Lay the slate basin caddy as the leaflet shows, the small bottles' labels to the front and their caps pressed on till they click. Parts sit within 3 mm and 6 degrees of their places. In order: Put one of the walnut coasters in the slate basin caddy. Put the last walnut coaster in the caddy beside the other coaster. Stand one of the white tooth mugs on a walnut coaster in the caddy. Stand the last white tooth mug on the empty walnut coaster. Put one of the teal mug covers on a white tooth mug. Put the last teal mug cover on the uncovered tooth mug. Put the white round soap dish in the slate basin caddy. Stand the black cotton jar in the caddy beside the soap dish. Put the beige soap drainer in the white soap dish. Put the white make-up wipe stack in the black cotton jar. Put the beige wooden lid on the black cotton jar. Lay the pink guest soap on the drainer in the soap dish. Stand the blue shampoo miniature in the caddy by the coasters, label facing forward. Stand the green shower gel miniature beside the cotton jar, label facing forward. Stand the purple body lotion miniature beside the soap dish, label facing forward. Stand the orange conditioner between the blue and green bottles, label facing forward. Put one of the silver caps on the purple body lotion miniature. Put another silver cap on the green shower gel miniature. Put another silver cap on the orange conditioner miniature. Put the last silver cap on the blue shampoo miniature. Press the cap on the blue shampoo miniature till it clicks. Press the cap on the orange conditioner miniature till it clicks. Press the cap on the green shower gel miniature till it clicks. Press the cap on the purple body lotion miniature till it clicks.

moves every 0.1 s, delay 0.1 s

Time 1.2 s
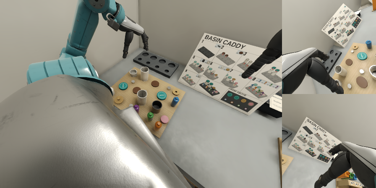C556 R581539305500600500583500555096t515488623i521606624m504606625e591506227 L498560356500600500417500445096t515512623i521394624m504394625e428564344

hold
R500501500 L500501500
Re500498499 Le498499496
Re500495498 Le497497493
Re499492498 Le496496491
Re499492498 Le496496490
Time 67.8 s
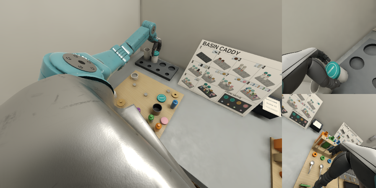C556 R634585209500600500583500556096t515488623i521606624m504606625e586574139 L530609424500600500441500419068t515495624i521411625m504411625e473570348

L500486500
L500482493500504500500t500502500i500498500m500498500
L501483481500510500500
L502488467500514500500
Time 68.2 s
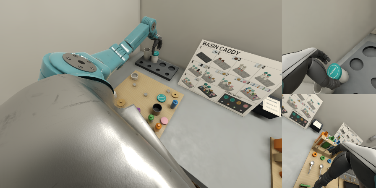C556 R634585209500600500583500556096t515488623i521606624m504606625e586574139 L530603422500600500438500422070t515496624i521410625m504410625e472569348

L503493455500515500500
L503497448500514500500
L503499446499514500500
L503501445499515500500
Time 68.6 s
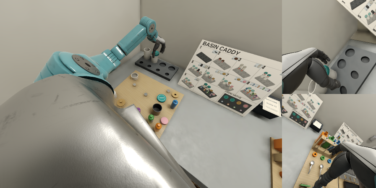C556 R634585209500600500583500556096t515488623i521606624m504606625e586574139 L532600403500600501423501436072t515497624i521410625m504410625e460574346

L503503445499516500500
L503506445499517500500
L503508446499518500500
L503510446499518500500
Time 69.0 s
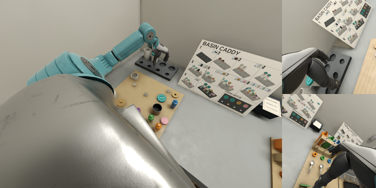C556 R634585209500600500583500556096t515488623i521606624m504606625e586574139 L533602379500600501410500456072t515497624i521410625m504410625e451578342

L503511447499517500500
L503513447499517500500
L503516448499516500500
L503518449499515500500e496513487
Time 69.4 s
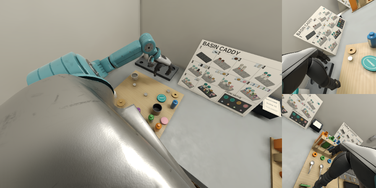C556 R634585209500600500583500556096t515488623i521606624m504606625e586574139 L534607357500600501402500480072t515497624i521410625m504410625e445581338

L503519449499514500500
L503521453499514500500
L503524458500516500500
L502524470500514500500
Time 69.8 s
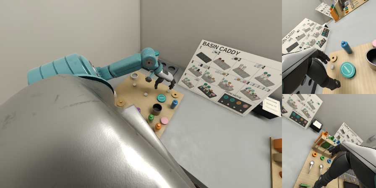C556 R634586209500600500583500556096t515488623i521606624m504606625e586574139 L535616336500600500400500501072t515497624i521410625m504410625e443587332

L501521484
L500515494499502500500
L500507498
L500502500
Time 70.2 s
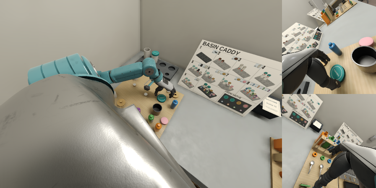C556 R634586209500600500583500556096t515488623i521606624m504606625e586574139 L536623330500600500401500511072t515497624i521410625m504410625e442590329

hold
hold
L497505499
L495510499
L496513499
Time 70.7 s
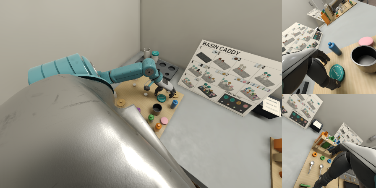C556 R634586209500600500583500556096t515488623i521606624m504606625e586574139 L535624330500600500401500511072t515497624i521410625m504410625e441590329

L499513500t500496500i500505500m500503500
L500511500t500493500i500507500m500505500
L500506500
Lt500494500i500506500m500505500
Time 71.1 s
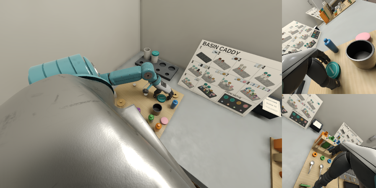C556 R634586209500600500583500556096t515488623i521606624m504606625e586574139 L534629330500600500401500511066t515494624i521413625m504412625e440591327

L500501500t500495500i500506500m500505500
L500501500500500501500t500496500i500506500m500505500
Lt500501500i500500501m500505500
Li500499500m500505500
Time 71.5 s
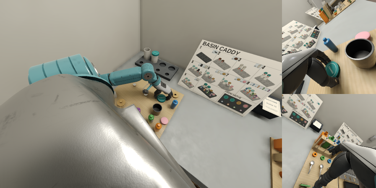C556 R634586209500600500583500556096t515488623i521606624m504606625e586574139 L534630329500600500401500511056t515489624i521419625m504418625e440591327

Lm500505500
L500500500t500497500i500501500m500499500
Lt500492500i500504500m500499500
hold
Li500504500m500502500
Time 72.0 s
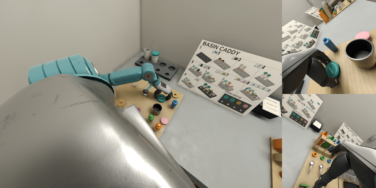C556 R634586209500600500583500556096t515488623i521606624m504606625e586574139 L534630329499600500401499511055t515489624i521419625m504420625e440591327

hold
Lm500503500
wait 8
L500492500
L499483501500499500500
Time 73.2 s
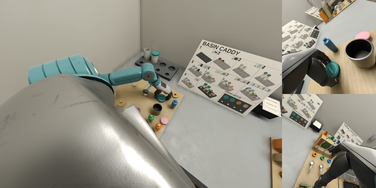C556 R634586209500600500583500556096t515488623i521606624m504606625e586574139 L534630329499600500401499511053t515488624i521420626m504420625e440591327

L498477509500494500500
L497475518500489500500
L495475530500486500500
L493477539500484500500e498492507
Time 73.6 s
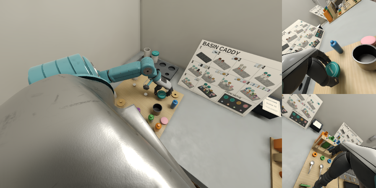C556 R634586209500600500583500556096t515488623i521606624m504606625e586574139 L533621333499600500400499503053t515488624i521420626m504420625e440588329

L491479545500484500500
L491480547501485500500
L491482549501484500500
L491483549500483500500
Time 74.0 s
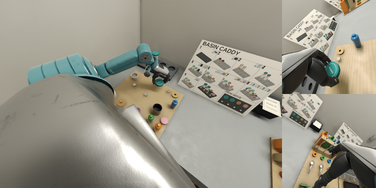C556 R634586209500600500583500556096t515488623i521606624m504606625e586574139 L530613349500600500401500483053t515488624i521420626m504420625e439584333

L491484548500482500500
L491486548501482500500
L491488549501481500500
L491490549501481500500
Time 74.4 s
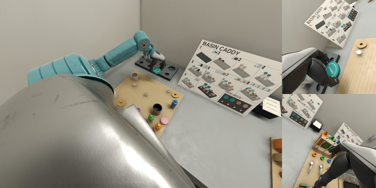C556 R634586209500600500583500556096t515488623i521606624m504606625e586574139 L526605372500600500410500456053t515488624i521420626m504420625e441580337

L491491549501482500500
L491493548501482500500
L491495548501481500500
L491496549500482500500
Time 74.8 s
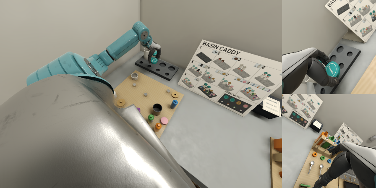C556 R634586209500600500583500556096t515488623i521606624m504606625e586574139 L522601393500600500425500433053t515488624i521420626m504421625e446576341

L491498549500483500500
L491500550501484500500
L491501550501485501500
L491502550501485500500
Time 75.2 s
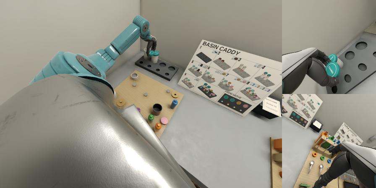C556 R634586209500600500583500556096t515488623i521606624m504606625e586574139 L518600414500600499445499417053t515488624i521420626m504421625e455573346

L492504546502484500500
L494506539502484500500
L496508525501488501500
L499509512501492501500
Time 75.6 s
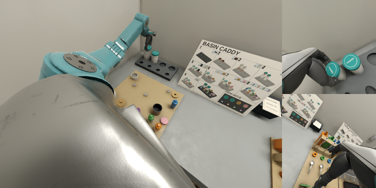C556 R634586209500600500583500556096t515488623i521606624m504606625e586574139 L515602433500600500465500406053t515488624i521420626m504421625e468566350

L500506504
hold
hold
hold
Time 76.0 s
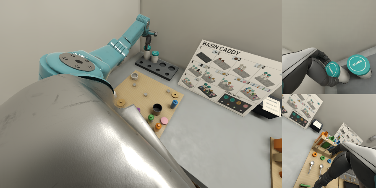C556 R634586209500600500583500556096t515488623i521606624m504606625e586574139 L514604436499600500472500404053t515488624i521420626m504421625e472565350

L500501501
L500503501500500499500
L501505501
L500506500
L500506500
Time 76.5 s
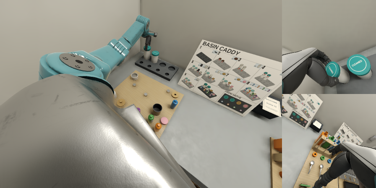C556 R634586209500600500583500556096t515488623i521606624m504606625e586574139 L514605436500600500472500404053t515488624i521420626m504421625e472565350

L500506500
L500506500
L500505500
L500504500
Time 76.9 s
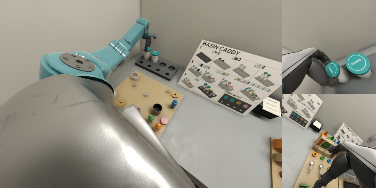C556 R634586209500600500583500556096t515488623i521606624m504606625e586574139 L514608436500600500472500404053t515488624i521420626m504421625e472566350

hold
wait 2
Lt500497500i500502500m500501500
Lt500501500i500501500m500501500
Li500499500m500499500
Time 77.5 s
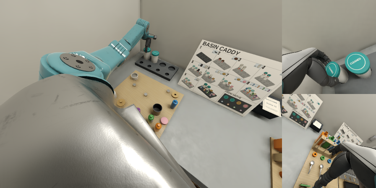C556 R634586209500600500583500556096t515488623i521606624m504606625e586574139 L514609436500600500472500404053t515488624i521420626m504420626e472566350

Lt500502500i500498500m500498500
Lt500502500i500497500m500497500
Lt500503500i500497500m500497500
Lt500505500i500493500m500492500
hold
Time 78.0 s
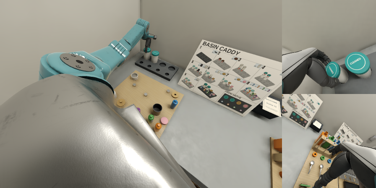C556 R634586209500600500583500556096t515488623i521606624m504606625e586574139 L514609436500600500472500404058t515491624i521417626m504418626e472566350

Li500496500m500495500
hold
hold
L500499500
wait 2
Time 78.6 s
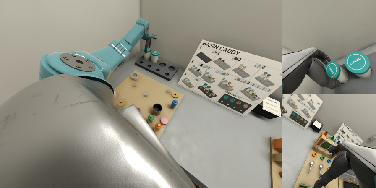C556 R634586209500600500583500556096t515488623i521606624m504606625e586574139 L514609436500600500472500404069t515495624i522411626m504411626e472566350

L500495500
L500487500
L501483497500503500500t500497500m500501500
L502486493500509500500t501494500i499503500m501502500
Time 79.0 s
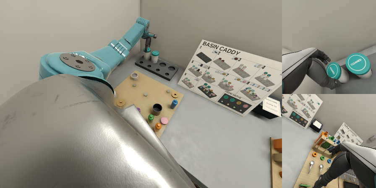C556 R634586209500600500583500556096t515488623i521606624m504606625e586574139 L514606436500600500472500404069t515495624i522411626m504411626e472565350

L502491487500514500500t500498500i499500500m500501500
L503494481500517500500t500501500i500501500m500501500
L504496473500518500500
L506497466499518500500
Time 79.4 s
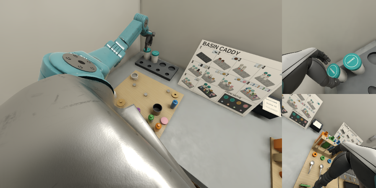C556 R634586209500600500583500556096t515488623i521606624m504606625e586574139 L515602431500600501455501411064t515492624i521412626m504412626e466567349

L507498460499518500500
L508498455499518500500
L507499455499517500500
L507500458499516500500
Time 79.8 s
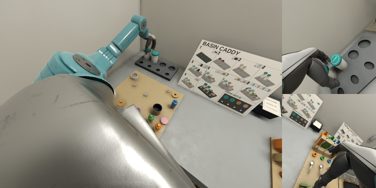C556 R634586209500600500583500556096t515488623i521606624m504606625e586574139 L518600415500600501433501425066t515494624i521413626m504413626e455572346

L506501466499514500500
L504501475499512500500
L503500485499508500500
L502500493
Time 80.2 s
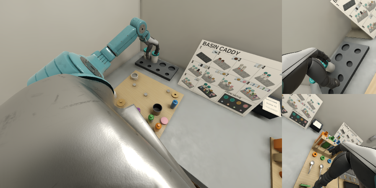C556 R634586209500600500583500556096t515488623i521606624m504606625e586574139 L520600400500600501419500441066t515494624i521413626m504413626e448575343

hold
hold
hold
Le503505498
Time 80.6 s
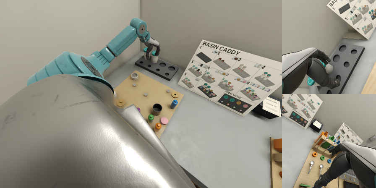C556 R634586209500600500583500556096t515488623i521606624m504606625e586574139 L521600398500600500418500443066t515494624i521413626m504413626e448575343

Le510512495
Le515516493
Le516516493
hold
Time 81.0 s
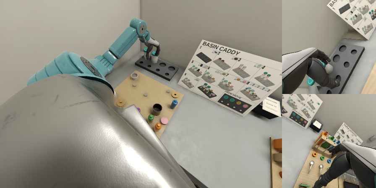C556 R634586209500600500583500556096t515488623i521606624m504606625e586574139 L521601398500600500418500443066t515494624i521413626m504413626e451579341

hold
hold
L493502496500501500500
L487505491
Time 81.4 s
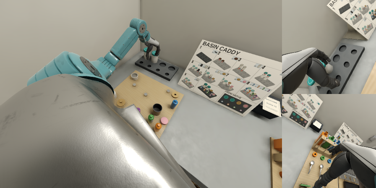C556 R634585209500600500583500556096t515488623i521606624m504606625e586574139 L521600398500600500418500443066t515494624i521413626m504413626e454581340

L478508485
L471510480e473513480
L465513477e470516474
L463515475e470516471
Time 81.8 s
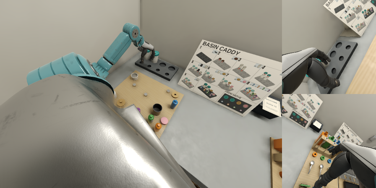C556 R634585209500600500583500556096t515488623i521606624m504606625e586574139 L510604391500600500417500444066t515494624i521413626m504413626e445585335

L463517475500501500500e471515468
L464518476e474513466
L467520479e479512466
L473521482
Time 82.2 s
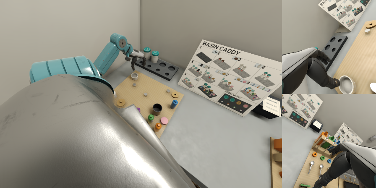C556 R634585209500600500583500556096t515488623i521606624m504606625e586574139 L495611381501600501417501445066t515494624i521413626m504413626e432591321

L484520489
L493517495
L498510499
hold
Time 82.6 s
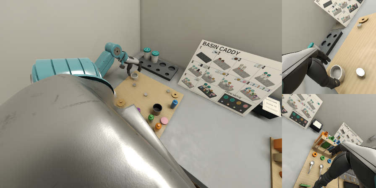C556 R634586209500600500583500556096t515488623i521606624m504606625e586574139 L489619377501600500417501445066t515494624i521413626m504413626e428595311

hold
hold
L501506500
L501513500t500497500i500502500m500503500
L500516500500500501500t500495500i500504500m500505500
